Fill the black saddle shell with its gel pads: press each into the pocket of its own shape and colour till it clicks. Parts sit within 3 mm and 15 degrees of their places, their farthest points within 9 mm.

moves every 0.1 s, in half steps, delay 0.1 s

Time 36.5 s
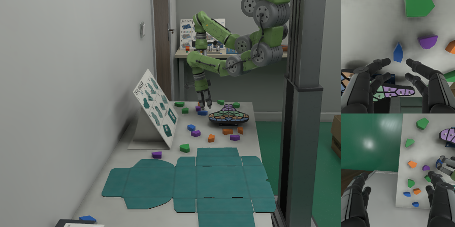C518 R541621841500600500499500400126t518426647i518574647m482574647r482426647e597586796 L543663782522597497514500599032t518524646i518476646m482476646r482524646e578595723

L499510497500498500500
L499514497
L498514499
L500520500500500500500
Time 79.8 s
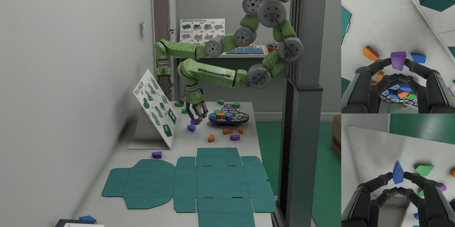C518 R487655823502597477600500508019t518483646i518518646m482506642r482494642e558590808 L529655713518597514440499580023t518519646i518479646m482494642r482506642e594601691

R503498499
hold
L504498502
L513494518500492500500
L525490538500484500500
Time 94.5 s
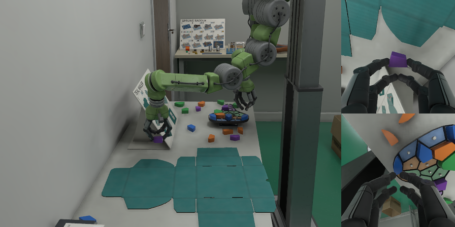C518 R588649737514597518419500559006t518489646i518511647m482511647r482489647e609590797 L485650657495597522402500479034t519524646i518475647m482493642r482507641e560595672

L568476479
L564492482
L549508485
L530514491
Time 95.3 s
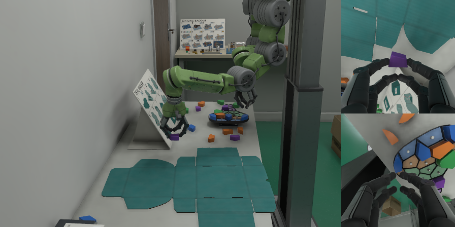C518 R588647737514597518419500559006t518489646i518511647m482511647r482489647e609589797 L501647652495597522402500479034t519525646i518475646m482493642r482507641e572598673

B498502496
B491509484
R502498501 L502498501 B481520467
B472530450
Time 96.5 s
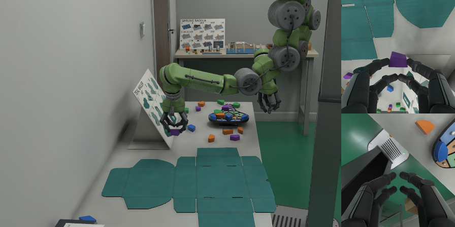C518 R613647716519597513444500583006t518489646i518511647m482511647r482489647e653589766 L503647665503597523401500513034t519525646i518475646m482493642r482507641e576598662

L498500508
hold
hold
hold
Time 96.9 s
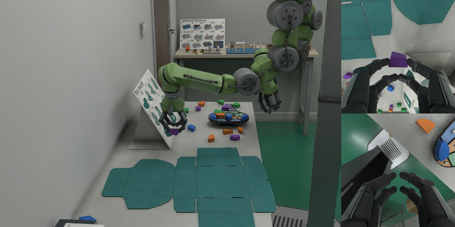C518 R613647717519597512445500583006t518489646i518511647m482511647r482489647e654589765 L502647668503597522401500515034t519525646i518475646m482493642r482507641e576598662

hold
hold
hold
hold
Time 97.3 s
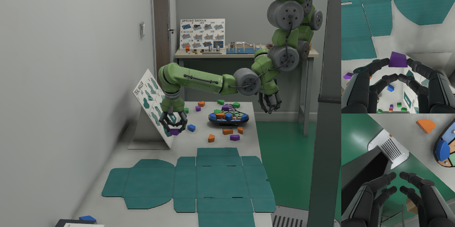C518 R614647716519597513445500583006t518489646i518511647m482511647r482489647e654589765 L502647667503597522401500515034t519525646i518475646m482493642r482507641e576598662

R481498515498510504500t500497500i500503500m500503500r500497500
R456496527497522505500t500492500i500509500m500508500r500491500
R435496545496530507500t500486500i500514500m500514500r500486500
R425496560495530509500t500483500i500517500m500517500r500483500
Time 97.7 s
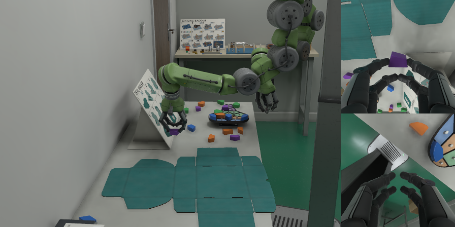C518 R609647718519598510451500587012t518486646i518514647m482514647r482486647e654589764 L502647667503597522401500515034t519525646i518475646m482493642r482507641e575598662

R422498574495532509500t500482500i500518500m500519500r500482500 L503498499
R425498582495532509500i500513500r500486500
R431500588497532510500i500508500
R434500590497532510500 L504498505500502500500
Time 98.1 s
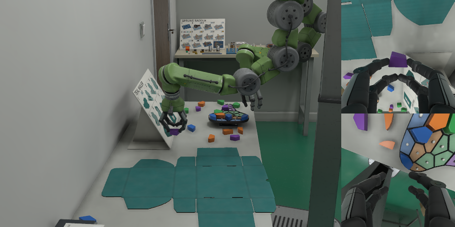C518 R593647732515599502472502596052t518465647i518533647m482533647r482467647e654590761 L502647667503597522401500515034t519525646i518475646m482493642r482507641e576598662

R440502593497532510500 L517494520500508500500
R443502594497532510500 L531490539500516500500
R449504597497532510500 L547486561500524500500
R451506601497532510500 L559486576500528500500
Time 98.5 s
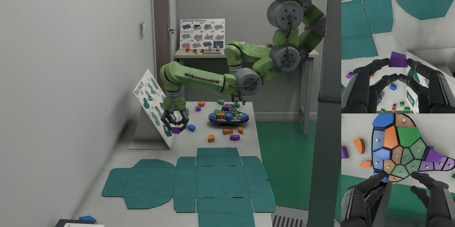C518 R579647751509600496495505600057t518463647i518536647m482536647r482463647e650592758 L505646671504597522402500520034t519525646i518475646m482493642r482507641e578598663

R455508603498532508500 L563488585500528500500
R457510602498532508500 L565492586500528500500
R461512604497532510500 L563496585501528498500
R465514606497534510500 L563496585501528498500
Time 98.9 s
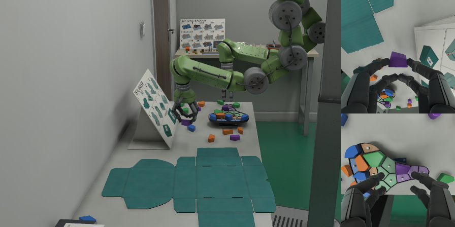C518 R569649772502600491518508598057t518463647i518536647m482536647r482463647e642594759 L517644688508598520408500539034t519525646i518475646m482493642r482507641e587599668

R469516606497534510500 L564498584501528498500
R475518607497532510500 L564498584501528498500
R482522606495532509500 L564500584503526499500
R488524600496536507500 L563500585503526499500t499486496i501522492
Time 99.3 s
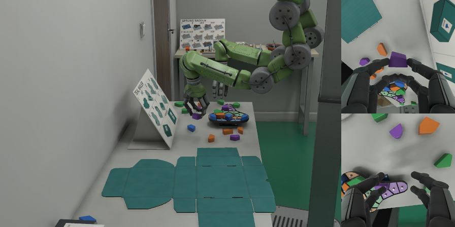C518 R562652794494599488540513591057t518463647i518536647m482536647r482463647e634596765 L530644705513598518418500557034t519525646i518475646m482493642r482507641e594600671

R494516562496552503500 L564502584501528498500
R500506522494572494500 L563502583501528498500
R503500499489592490500 L562502580503528499500
R502498496489604487500 L562504580503526499500
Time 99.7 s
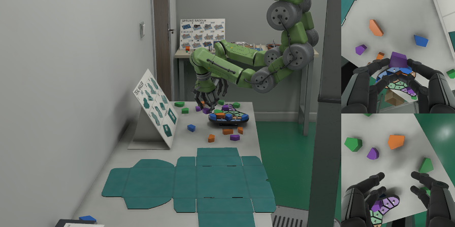C518 R560656808488599487571517569057t518463647i518536647m482536647r482463647e630598771 L543644723516598515431501572034t518525646i518475646m482493642r482507641e598601674

R500498496489610487500 L562506580503526499500
R499500497487612486500 L561506582501528498500
R501500498487612486500 L561508582500528500500
R502498501487610486500 L561510582502526501500
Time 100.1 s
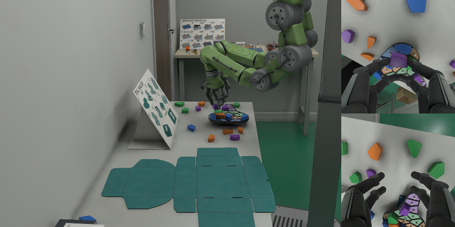C518 R560656807488599488599512498057t518463647i518536647m482536647r482463647e630601770 L556646740519597511447501585034t518525646i518475646m482493642r482507641e598601680

R501498498489600487500 L561510582503526499500
R503502504489586490500 L561512582503528499500
R506516540492564498500 L560516579503528499500
R513532575494544503500 L558520578503526499500
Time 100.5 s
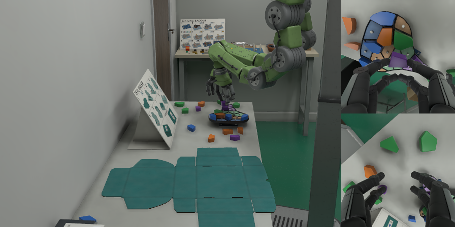C518 R560656808488599488574501433057t518463647i518536647m482536647r482463647e630603771 L569648758521597507464501593034t518525646i518475646m482493642r482507641e597601689

R516536576494532506500 L547520565501524498500
R520532556496526507500 L534518547500522500500
R515518528500516504500 L519510524502514501500
R508502506501506503500
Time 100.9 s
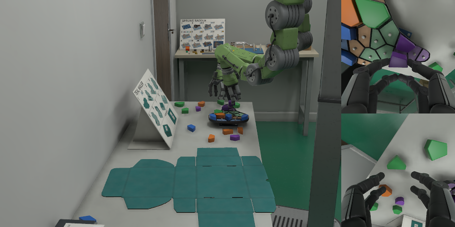C518 R563663822482598487553499415057t518463647i518536647m482536647r482463647e629604776 L579653771523597503482502598034t518525646i518475646m482493642r482507641e597600699

hold
L498498495503498499500
hold
R500500500
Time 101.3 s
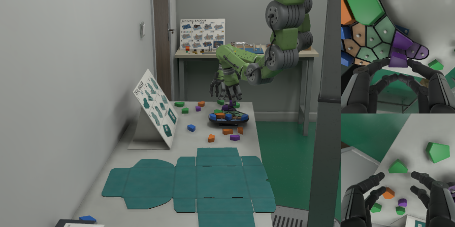C518 R563663823480597488551500414057t518463647i518536647m482536647r482463647e630605776 L580653772523597504484500599034t518525646i518475646m482493642r482507641e597600700

Lt501485495i499521493
hold
hold
Li499521493
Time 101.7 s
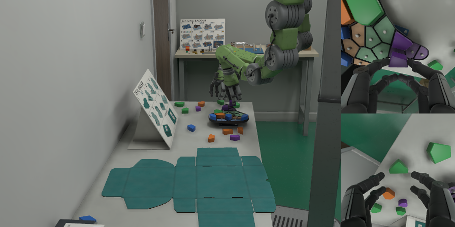C518 R563664824480597488551500414057t518463647i518536647m482536647r482463647e630605776 L580653772523597504484500599034t519525646i518475646m482493642r482507641e597600700

R500498496 L500498496i499521493
R501496494 L498498495
hold
R500498496
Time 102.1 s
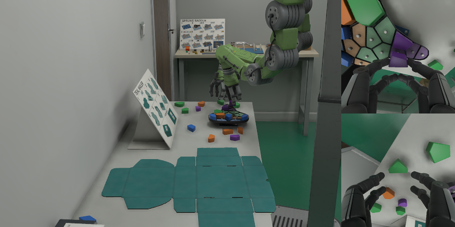C518 R563663823480597488551500414057t518463647i518536647m482536647r482463647e630605776 L580653772523597504484500599034t519525646i518475646m482493642r482507641e597600699

hold
hold
R501508498 L502508496
R503518499500498500500 L503518495
R503526499 L503522495
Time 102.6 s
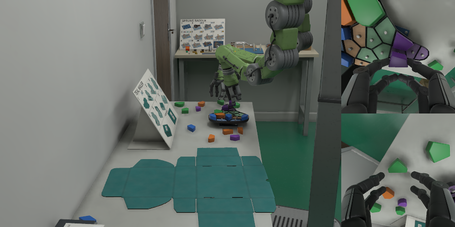C518 R563664823480597488551500414057t518463647i518536647m482536647r482463647e630605775 L580654772523597504484500599034t519525646i518475646m482493642r482507641e597601699

R500526500t500503500i500497500m500497500r500503500 L504518497t500488497i499516495m500501499r500499499
R501520498t500508500i500491500m500492500r500508500 L501516498t500496499i500506499r500499500
R501510498t500512500i500488500m500488500r500512500 L501512498t500501500i500499500m500499500r500501500
R502502496t500504499i500494499m500494499r500506499 Lt500501500i500499500
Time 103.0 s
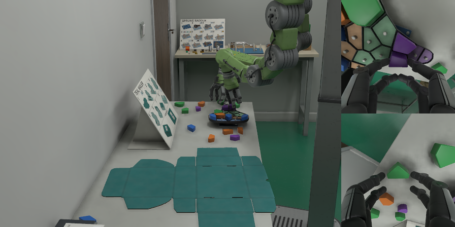C518 R563669823481597488552499414051t518466647i518534647m482534647r482466647e630606776 L580658772523597504484500599035t519526647i518475646m482493641r482507641e597602699

Rt500507498i500488497m500490497r500510497 L501502498t500502500i500499500m500498501r500502501
Rt500512496i500480494m500485495r500515495 Lt500502500i500498500m500497501r500503501
Rt500514496i500480494m500485495r500515495 L501496498t500506500i500495500m500491502r500509502
Rt500517496i500478494m500487497r500513497 L501482498t500504500i500494500m500483503r500516503
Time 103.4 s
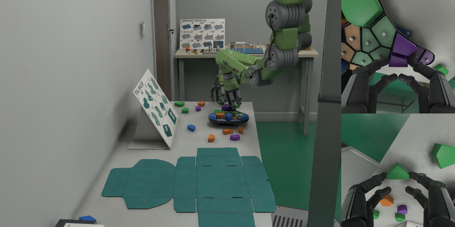C518 R563670823481597488552500414045t518469646i518530646m482521644r482479644e630606776 L580659772523597504484500599039t519528647i518473647m482491642r482509642e597602699

Ri500477494m500493499r500507499 L501470498t499496500i500503500m500495504r500504504
R501492498m500497500r500503500 L502476496t499488500i500511500m500502503r500498503
R501486498502498501500 L502488496t500488500i500512500m500509502r500491502
R501470498502492501500 Lt500487500i500512500m500504500r500496500
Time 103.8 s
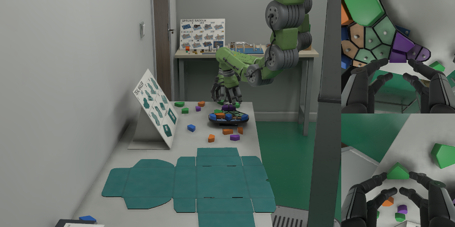C518 R563670823481597488552500414044t518470646i518530647m482509641r482491641e630606776 L580655772523597504484500599037t518526647i518473647m482482646r482518646e597601699

R502456496500484500500 Li500509500m500502500
R502446496500474500500 L499500497t500495498i500507498m500507497r500493497
R503444495500464500500 Lt500498500i500502500m500502500r500498500
R504452493501460498500 L499502497t500499500i500501500r500500501
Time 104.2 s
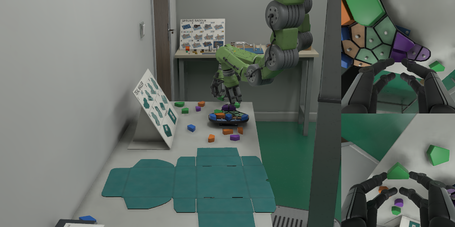C518 R564662823482597486561500420044t518470646i518530647m482509641r482491641e629604776 L580655772523597504484500599012t518514646i518485646m482488646r482512646e597601699

R504464493501460498500 Lt500494499i500508498m500505498r500495498
R506476494498460499500 Lt500498500i500501500m500500501r500500501
R505482496500460500500 L502500496t500498499i500502499m500503499r500497499
R504488497500460500500e487476511 L502508496t500495498i500508497m500508497r500492497e500502500
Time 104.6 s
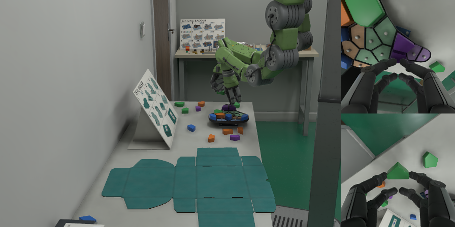C518 R564654822487597482581500441044t518470646i518530647m482509641r482491641e627600778 L580655772523597504484500599004t518510646i518490645m482492645r482508645e597601699

R505494496500460500500 L502516496t500501501i500500501m500498501r500502501
R505498496500460500500 L502522496
R505500496500462500500 L502530492
R505500498500462500500 L504536488498500499500t500506503i500496503
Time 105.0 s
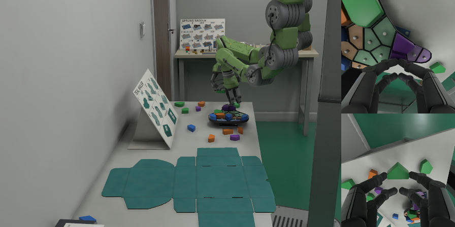C518 R565653821492597479594500467044t518470646i518530647m482509641r482491641e625596780 L580657772522597504484499599000t518507644i518493644m482491646r482509646e597601699

R504500500500464500500 L504538488t500507504i500496504
R500500500500476500500 L504538488t500508504i500495504
R497500501 L503534490t501512505i500491505m500497500r500503500
L502510492t501513505i500490505
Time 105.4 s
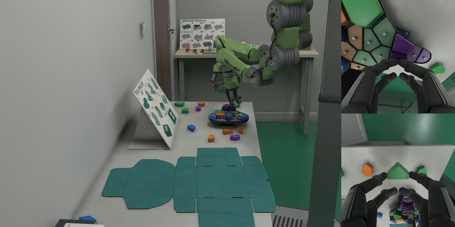C518 R567653821497597477600500490044t518470646i518530647m482509641r482491641e623594781 L580657772520598505483498599000t518506644i518492644m482489647r482511647e597602698

L500486496t501514505i500489505
L501482498t500514505i500488505
Li500493502
Lt500496499i500502499
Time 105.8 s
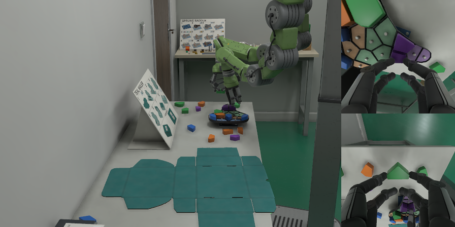C518 R566653821498597477600500491044t518470646i518530647m482509641r482491641e623594781 L579655772522598503484500599020t519519649i518483649m482487647r482513647e597601699

Lt500493498i500505498
Lt500493498i500505498
hold
R500500500 Lt500499499
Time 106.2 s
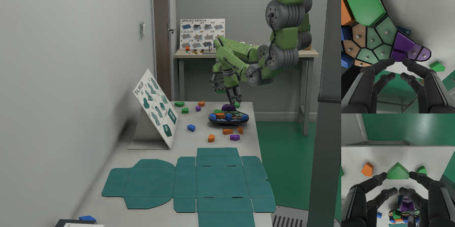C518 R566653821498597477600500490044t518470646i518530647m482509641r482491641e623594781 L580655771523597504484500599013t519515648i518485647m482487647r482513647e597601699

R500500500 L500500500
hold
L501498498
hold
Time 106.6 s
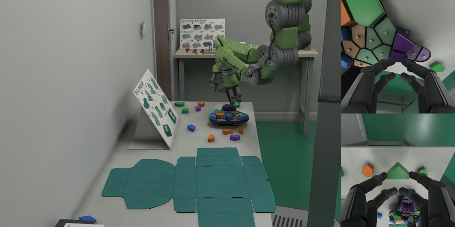C518 R566653821498597477600500490044t518470646i518530647m482509641r482491641e623594781 L580655772523597504484500599011t519514647i518486647m482487647r482513647e597601699

hold
Re497508501 L494498499500488500500t500505500i500495500m500495500r500505500e497514501
R501500498 L487494500500476500500t500510500i500489500m500489500r500511500
L474492498500466500500t500512500i500487500m500487500r500513500
L464488495500464500500t500509500
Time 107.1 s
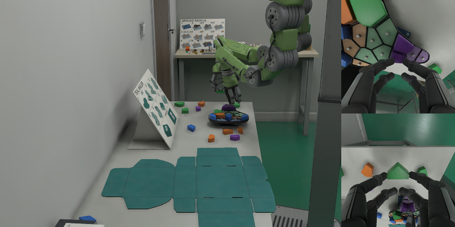C518 R566653821498597477600500490044t518470646i518530647m482509641r482491641e623595781 L578654772522597505476500597020t519518647i518482647m482483647r482517647e596603699

L458492489500462500500
L453492486499462502500
L450492483499462502500
L449494480500462500500
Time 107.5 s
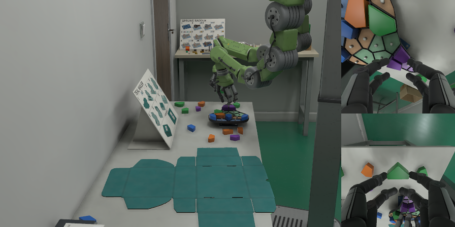C518 R566653821498597477600500490044t518470646i518530647m482509641r482491641e623595781 L570653771520597511451501587038t519527647i518473647m482473647r482527647e594603697

L450496478502462501500
R501498494 L451498477500462500500
R501494476 L453500473499462502500
R502492454 L453500473499462502500
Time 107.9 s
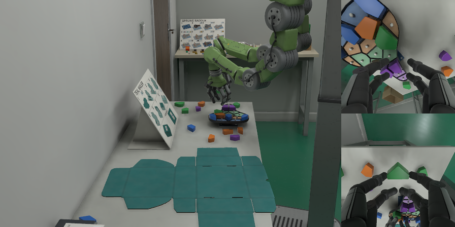C518 R566653821498597477600500490044t518470646i518530647m482509641r482491641e623595781 L559652767516597516429500570038t519527647i518473647m482473647r482527647e592604694

R504492428 L452502470500462500500
R506492408 L453502469500464500500
R506492399 L456504468500464500500
R503492400 L456504468501462503500
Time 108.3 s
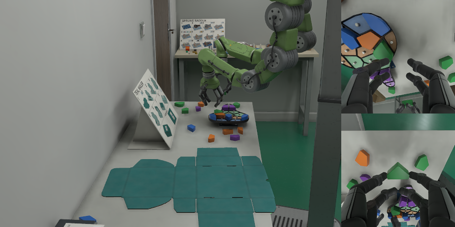C518 R567652808498597478600500490044t518470646i518530647m482509641r482491641e628597773 L548652761512597520412501548038t519527647i518473647m482473647r482527647e590606691

R503494400 L454504467501462503500
R502494402498500499500 L456506468499462502500
R505496401 L457508466500462500500
R505498401 L458510464500462500500
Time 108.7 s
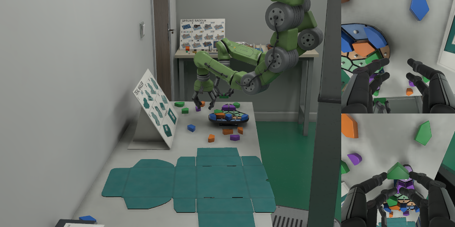C518 R567651787498598478600500490044t518470646i518530647m482509641r482491641e636600764 L539653755505597522403500522038t519527647i518473647m482473647r482527647e589607688

R505500401 L459510462500462500500
R504502403 L461510463499462502500
R505506401 L464512461499462502500
R503506404 L465514459499464502500
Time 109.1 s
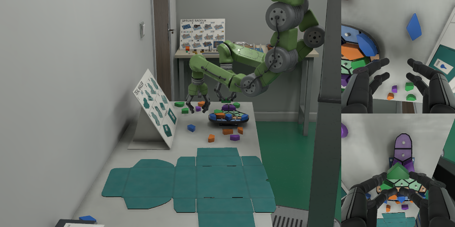C518 R568651767498598478600500490044t518470646i518530647m482509641r482491641e642602759 L530656747499597523400500495038t519527647i518473647m482473647r482527647e589608685

R505510421 L468518458500464500500
R504512441 L472520458500462500500
R502508467 L478520461499462502500
L485518465499462502500
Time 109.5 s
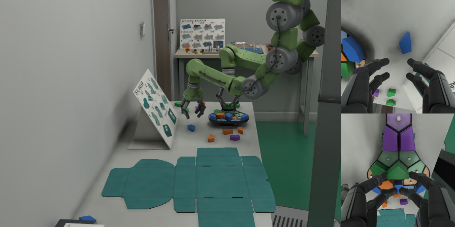C518 R569653750498598478600500490044t518470646i518530647m482509641r482491641e646604758 L522660739493597522405501468038t519527647i518473647m482473647r482527647e589610682

L490516472499466502500
R502500501 L494510481500470500500
L500504491500482500500
hold
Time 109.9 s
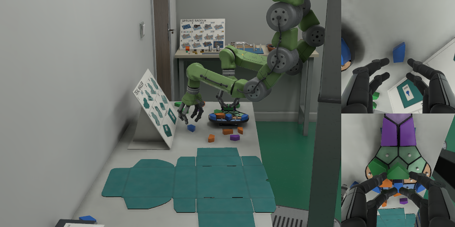C518 R569653749498597477600500490044t518470646i518530647m482509641r482491641e646605758 L519663733488597519416500446038t519527647i518473647m482473647r482527647e591612679

hold
hold
hold
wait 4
R507508499502502510500 L502510501
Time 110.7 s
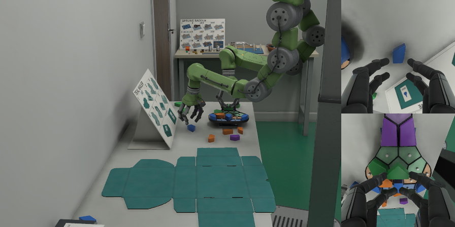C518 R569653749498597477600500490044t518470646i518530647m482509641r482491641e646605758 L519663733487597518418500443038t519527647i518473647m482473647r482527647e592612679

R510516498504502522500 L502520501
R513520498503502529500 L503526499
R512516499503502529500t500512497i500482496 L501524498t500497500i500504500m500503500r500496500
R507512499501500519500t500504499i500494499 L501520498t500491500i500509500m500509500r500491500
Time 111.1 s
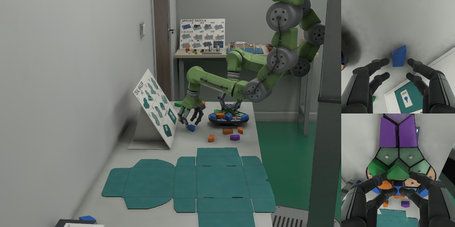C518 R570657749483596479598515489044t518470646i518530647m482509641r482491641e655607757 L520668733487597518417500443038t519527647i518473647m482473647r482527647e592612679

R503508499t500499500i500501500 L501512498t500493500i500506500m500506500r500494500
Rt500499500i500501500m500502500r500498500 Lt500495499i500508498m500508498r500492498
R501502498t500498500i500501500m500503500r500497500 Lt500491496i500515494m500513495r500487495
Rt500498500i500502500m500504501r500496501 Lt500486494i500522491m500519492r500481492
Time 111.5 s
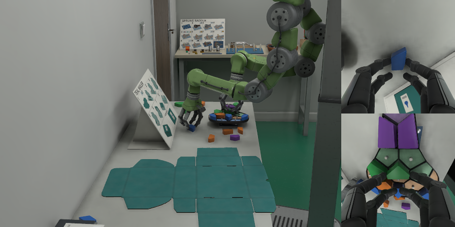C518 R570658749478595480597520490048t518468646i518533647m482510641r482490641e660608757 L519670733487597518418500443027t519521647i518478647m482481646r482518646e592613679

R501498498501500498500t500494500i500505500m500509502r500491502 Li500520492m500515494r500486494
R498488499499500488500t500494500i500505500m500518504r500482504 Lt500485495i500521492r500491496
R495476502498500478500t500503500i500496499m500505504r500495504 Lt500486495r500495498
R492478503496500473500t500511500i500488500m500501503r500499503 L500494500
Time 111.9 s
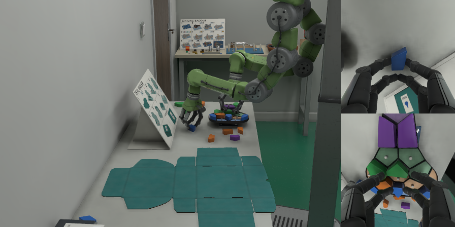C518 R570657749483596479598515489058t518463646i518537647m482522644r482478644e658607757 L520670733487597518418500443025t519520646i518479646m482494641r482506641e592613679

R493490501496500473500t500512500i500488500m500493501r500508501 L500486500
R496496500499500481500t500512500i500488500m500496501r500504501 L500470500502494501500
Rt500512500i500488500m500496500r500504500 L501456498502484501500
R504498502t500504499i500494498m500494498r500506498 L502446496500472500500
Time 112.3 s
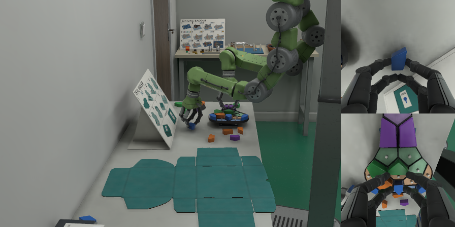C518 R569655749498597477599499489029t518478647i518523647m482518647r482482647e646606758 L519666733486597519419500441025t519520646i518479646m482494641r482506641e592612679

R504500502t500501500i500498500m500498500r500502500 L500444496498464499500
R503502504t500501500i500499500 L497452496500460500500
Rt500507498i500491498m500494498r500506498 L496466498500460500500
R501500503t500501500i500499500m500501500r500499500 L497478496500460500500
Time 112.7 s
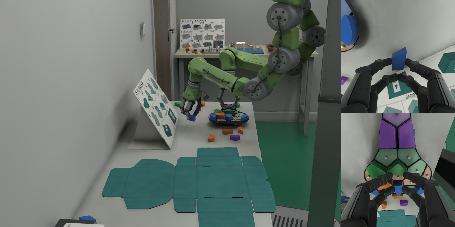C518 R569655750498597478599499489020t518482646i518518646m482515646r482485646e646605758 L519656732482597515437500422025t519520646i518479646m482494641r482506641e592611679

R501502503t500501499i500498499m500498499r500502499 L497482496500460500500
R502508501t500505499i500493498m500492498r500508498 L498488495500460500500
R503516499t500500501i500499500m500499500r500501500 L501494494500460500500
R504522500t500504499i500493498m500494498r500506498 L501500494498460499500
